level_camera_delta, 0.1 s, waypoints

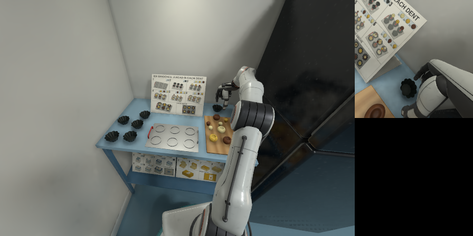R 336 493 785, -1 100 -2, -18 2 98, 63, tips 21 8 177, 22 124 178, 9 62 105, -14 57 94, -30 56 85. Base. Head -10 39. Camera 1441, 0 63 78, 100 0 0

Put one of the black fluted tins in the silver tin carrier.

R499503536503501499501t500500500i500500500m500500500r500500500l500500500
